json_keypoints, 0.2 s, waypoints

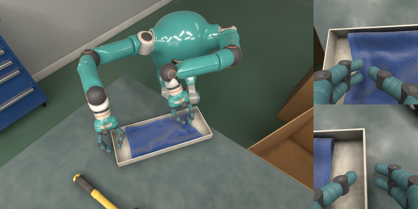R 687 -397 36, 46 13 -88, 24 -97 -2, 26, tips 0 -22 146, 12 21 147, -12 21 146. L 605 -81 62, 41 31 -86, 23 -95 -23, 6, tips 0 12 145, 12 -11 147, -12 -11 147. Camera 1039 -243 773, -60 5 -80, 9 100 -1
{"right": {"points": [632.1, -412.1, 141.6, 681.7, -374.6, 36.5, 692.7, -419.0, 35.8], "thumb": [0.0, -21.9, 145.7], "index": [11.5, 21.1, 146.9], "middle": [-11.5, 20.7, 146.4]}, "left": {"points": [556.1, -117.5, 165.5, 608.1, -93.1, 59.3, 602.2, -68.4, 65.3], "thumb": [0.0, 12.1, 145.4], "index": [11.5, -10.7, 146.7], "middle": [-11.5, -11.4, 146.8]}}

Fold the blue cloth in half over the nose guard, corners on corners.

{"right": {"points": [632.7, -411.9, 138.8, 682.4, -374.3, 33.7, 693.4, -418.9, 33.0], "thumb": [0.0, -22.0, 145.6], "index": [11.5, 21.2, 146.8], "middle": [-11.5, 20.8, 146.3]}, "left": {"points": [557.1, -118.7, 163.6, 609.1, -94.5, 57.4, 603.2, -69.6, 63.4], "thumb": [0.0, 12.6, 145.4], "index": [11.5, -11.1, 146.8], "middle": [-11.5, -12.0, 146.8]}}
